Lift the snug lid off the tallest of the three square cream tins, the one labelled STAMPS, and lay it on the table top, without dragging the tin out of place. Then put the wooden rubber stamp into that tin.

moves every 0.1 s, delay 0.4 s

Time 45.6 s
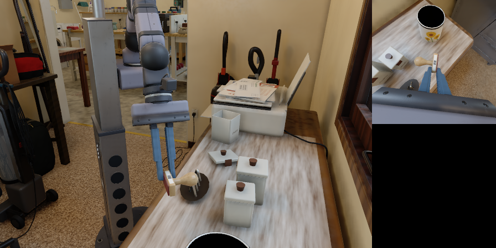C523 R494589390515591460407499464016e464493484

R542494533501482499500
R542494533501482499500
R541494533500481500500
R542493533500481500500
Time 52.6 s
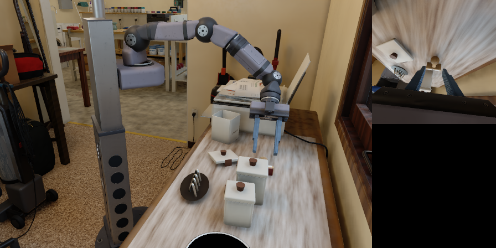C523 R563611449481569431597501474055e517519521

R500514500
R500510500
R500505500
hold
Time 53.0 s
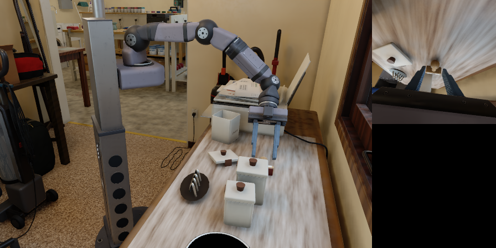C523 R562618449481570431597500475055e517524520

hold
R500500500500500499495
hold
hold
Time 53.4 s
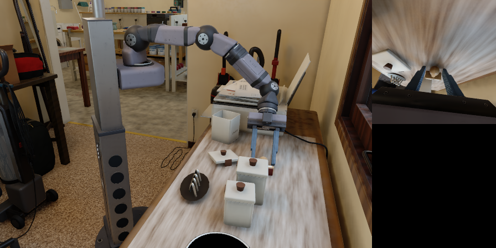C523 R562621449482569430597500475055e517526520

R500500500500500500495
hold
R500500500500500500495
hold
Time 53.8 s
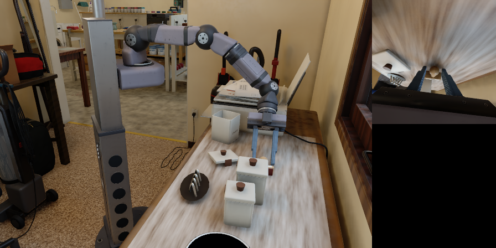C523 R562621449482570430597499475050e517526520

R500500500500500500495
hold
R500500500500500501495
hold
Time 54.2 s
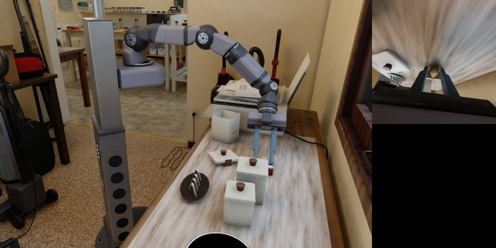C523 R562621449482570430597499475040e517526520

R500501500500500500495
hold
R500500500500500500495
hold
